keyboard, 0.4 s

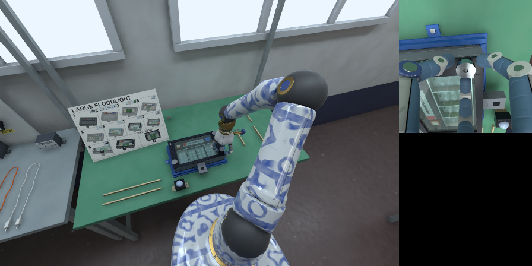R 117 723 493, 1 100 0, -31 0 -95, 33, tips 0 -25 146, 21 13 146, -22 12 147. Base. Camera 1606, 0 77 64, 100 0 0

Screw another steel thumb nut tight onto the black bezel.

> s1 q12 x6 thumb 0 4 0 index -3 -4 0 middle 4 -3 0
